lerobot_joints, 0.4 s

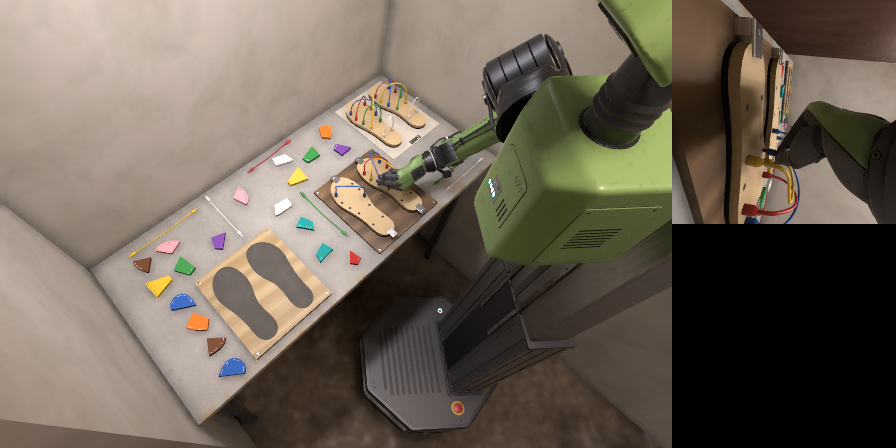R joints -38 31 60 52 -40, 202 -418 59, 77 -40 -50, 52 85 11, 0, tips 15 39 125, 16 54 126, 6 44 67, -10 41 60. Torso joints 917. Base. Camera 392 323 1105, -3 -49 -87, -100 5 1
{"j1.pos": -38.3, "j2.pos": 31.3, "j3.pos": 59.7, "j4.pos": 51.7, "j5.pos": -40.2, "grip.pos": 0, "thumb_x.pos": 14.8, "thumb_y.pos": 39.3, "thumb_z.pos": 125.3, "index_x.pos": 16.1, "index_y.pos": 54.3, "index_z.pos": 126.3, "middle_x.pos": 6.4, "middle_y.pos": 44.1, "middle_z.pos": 67.3, "ring_x.pos": -9.9, "ring_y.pos": 41.4, "ring_z.pos": 60.1, "t1.pos": 916.6, "forward.pos": 0.0, "left.pos": 0.0, "turn_left.pos": 0.0}

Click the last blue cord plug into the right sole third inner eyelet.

{"j1.pos": -37.5, "j2.pos": 30.8, "j3.pos": 58.5, "j4.pos": 51.9, "j5.pos": -40.3, "grip.pos": 0, "thumb_x.pos": 15.7, "thumb_y.pos": 48.4, "thumb_z.pos": 122.3, "index_x.pos": 17.4, "index_y.pos": 45.0, "index_z.pos": 123.3, "middle_x.pos": 6.4, "middle_y.pos": 44.0, "middle_z.pos": 67.4, "ring_x.pos": -9.9, "ring_y.pos": 41.4, "ring_z.pos": 59.5, "t1.pos": 916.5, "forward.pos": 0.0, "left.pos": 0.0, "turn_left.pos": 0.0}
